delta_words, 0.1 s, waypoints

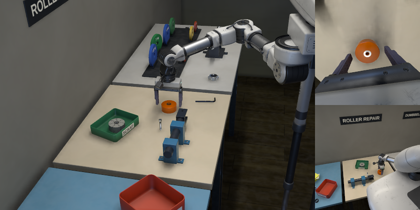R 6 947 1587, -1 100 0, -97 -1 24, 96. Base. Camera 984, -2 52 86, 100 5 0

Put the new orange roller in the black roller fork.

R down 20 tipaway 0 B500500500
